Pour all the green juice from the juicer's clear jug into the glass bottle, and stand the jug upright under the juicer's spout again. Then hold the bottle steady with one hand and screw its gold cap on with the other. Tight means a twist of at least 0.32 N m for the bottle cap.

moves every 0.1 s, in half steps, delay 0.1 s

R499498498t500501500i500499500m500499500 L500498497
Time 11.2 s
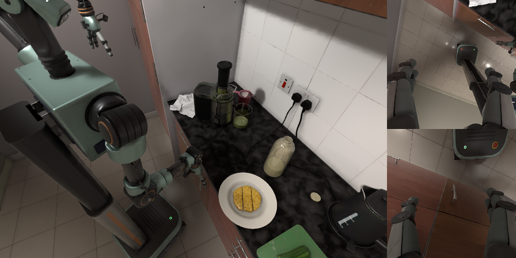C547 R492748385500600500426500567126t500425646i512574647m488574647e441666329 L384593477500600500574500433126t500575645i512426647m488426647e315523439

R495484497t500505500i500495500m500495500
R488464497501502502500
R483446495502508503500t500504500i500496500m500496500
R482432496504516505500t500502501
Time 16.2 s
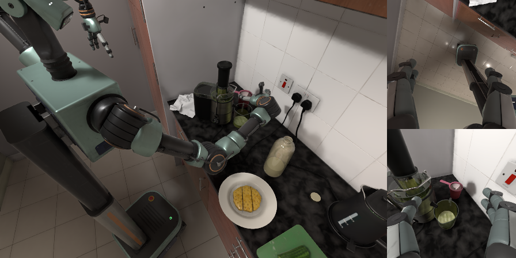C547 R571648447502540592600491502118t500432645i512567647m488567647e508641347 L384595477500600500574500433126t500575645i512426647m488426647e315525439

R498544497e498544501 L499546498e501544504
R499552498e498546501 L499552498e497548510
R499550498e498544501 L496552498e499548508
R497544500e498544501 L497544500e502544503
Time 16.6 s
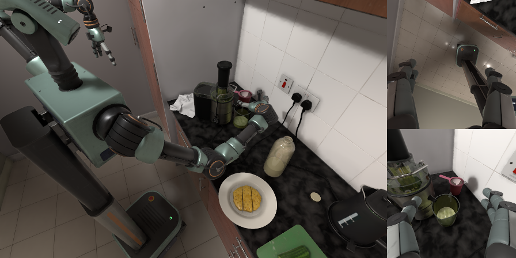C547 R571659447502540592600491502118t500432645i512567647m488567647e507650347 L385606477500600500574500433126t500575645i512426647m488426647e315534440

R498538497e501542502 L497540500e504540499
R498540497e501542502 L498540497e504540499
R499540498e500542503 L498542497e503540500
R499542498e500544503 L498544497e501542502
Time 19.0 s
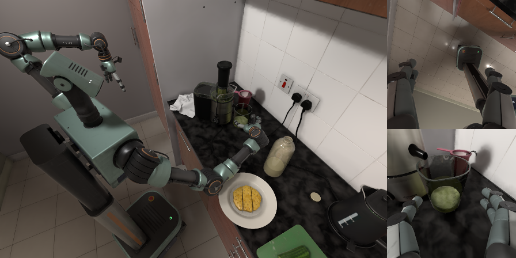C547 R571697449498539592600493505109t500437645i512563647m488563647e508688350 L384643476500600500574500433126t500575645i512426647m488426647e315573439

R487520551505480509500i500495500m500495500
R489518547505480509500t500501500i500495500m500495500
R490514539503484508500t500501500i500495500m500495500
R493508526502488503500t500503500i500495500m500495500
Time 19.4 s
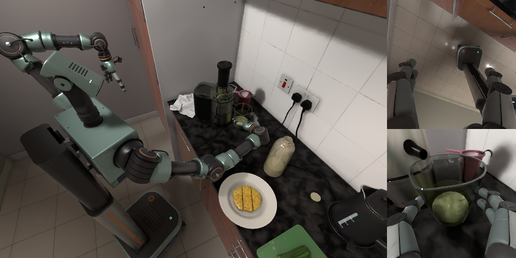C547 R568700459484535592598499518102t500439646i512558647m488558647e510682361 L384643477500600500574500433126t500575645i512426647m488426647e315573439

R492506516501492502500t500503500i500495500m500495500 L498498497
R495502507t500504500i500495500m500495500
Rt500504500i500499500m500495500
R499498498500500500500t500499500m500499500
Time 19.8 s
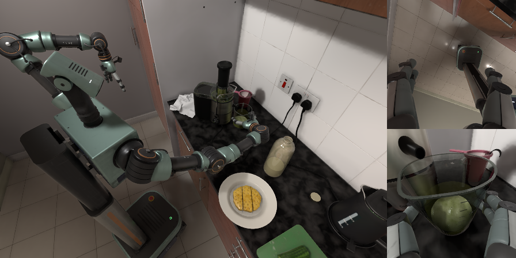C547 R567702462479534592597500522095t500442645i512554646m488553647e512675367 L384643477500600500574500433126t500575645i512426647m488426647e315573438

Rt500511501i500491501m500491501
Rt500523500i500481500m500483500
Rt500533498i500475499m500476499
hold
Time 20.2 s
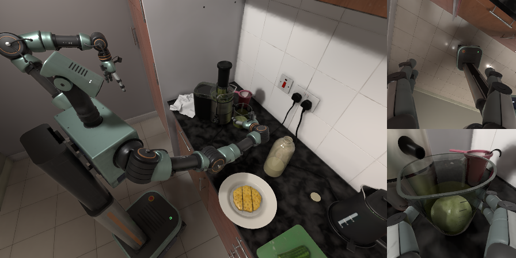C547 R567702462479534592597500523092t500443646i512553647m488552647e512675367 L384643477500600500574500433126t500575645i512426647m488426647e315573439

Rt500533497i500474498m500475498
R498496497
hold
R498496497
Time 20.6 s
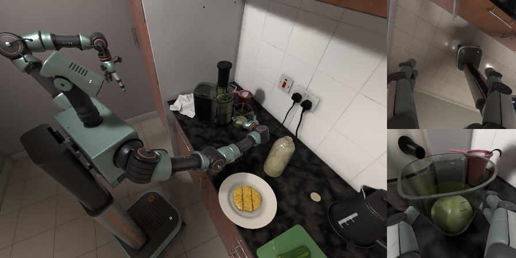C547 R567702462479534592597500522091t500444645i512553647m488552647e512675367 L384643477500600500574500433126t500575645i512426647m488426647e315573438

hold
R498496497
hold
R501494494500504500500
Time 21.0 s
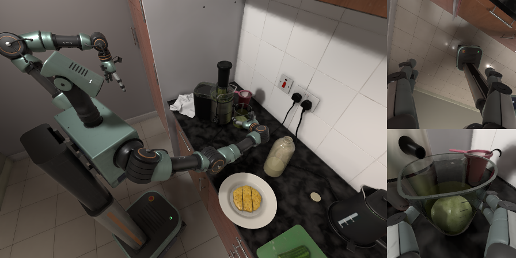C547 R567702462479534592597500522091t500444645i512553647m488552647e512676367 L384643477500600500574500433126t500575645i512426647m488426647e315573438

R501492492500506500500
R503492490500512500500
R503492490500516500500
R503494488500522500500
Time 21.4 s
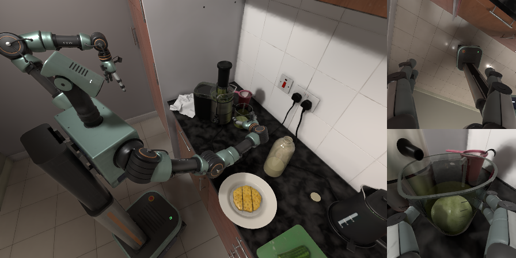C547 R568701461485535593599500516091t500444645i512553647m488552647e510680364 L384643477500600500574500433126t500575645i512426647m488426647e315573438

R503492488502528499500
R502496486502534499500
R503494485501536502500
R503494485501536502500
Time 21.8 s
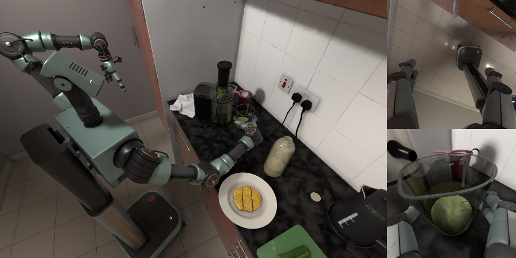C547 R570701458509535593600500491091t500444645i512553647m488552647e503692354 L384643477500600500574500433126t500575645i512426647m488426647e315573439

R503494488502534499500
R503496490502534499500
R504496489500536500500
R503496488500534500500
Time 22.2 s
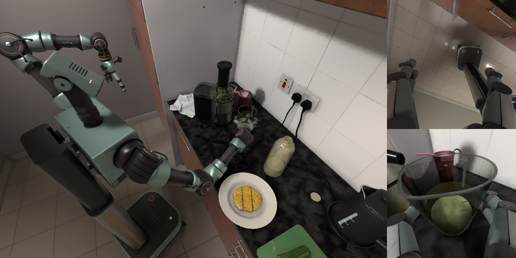C547 R572700456532534588594500466091t500444645i512553647m488552647e496699351 L384643477500600500574500433126t500575645i512426647m488426647e315573439

R503496488500534500500
R504496489500534500500
R504498492500530500500
R502500493502526499500
